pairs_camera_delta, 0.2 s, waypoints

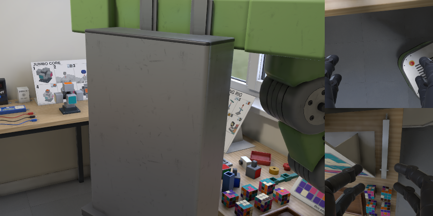R 759 248 916, -13 87 47, 48 47 -74, 51, tips 18 -34 147, 18 33 147, -18 33 147, -18 -33 147. L -24 271 1222, 20 86 48, 41 37 -84, 126, tips 18 74 147, 18 -74 147, -18 -74 147, -18 74 147. Base. Camera 680, 3 -95 -31

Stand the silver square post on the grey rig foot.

R: position x=+22 y=+59 z=+18 rotation rx=+0.1 ry=+0.7 rz=-0.4 grip=+1 thumb thumb_x=+0 thumb_y=+0 thumb_z=+0 index index_x=+0 index_y=+1 index_z=+0 middle middle_x=+0 middle_y=+1 middle_z=+0 ring ring_x=+0 ring_y=-1 ring_z=+0 | L: position x=-1 y=+0 z=+0 | base forward=+0 left=+0 turn_left=+0.0
